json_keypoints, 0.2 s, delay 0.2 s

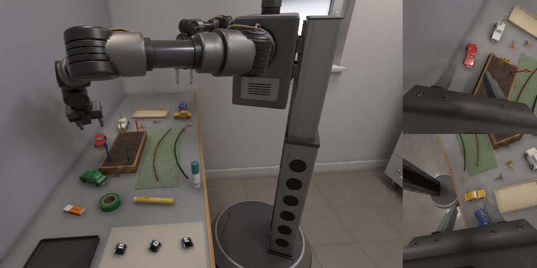R 476 -192 188, -14 48 -87, 96 29 0, 60. L 663 293 133, 36 -45 -82, -78 -62 0, 64. Base. Camera -34 904 520, 32 -82 -48, -94 -34 -3
{"right": {"points": [493.4, -249.7, 292.3, 437.7, -204.0, 188.3, 514.5, -180.4, 188.6]}, "left": {"points": [620.3, 346.2, 231.2, 630.2, 266.8, 132.5, 695.8, 318.6, 132.7]}, "base": [0.0, 0.0, 0.000]}

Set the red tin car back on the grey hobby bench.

{"done": true}
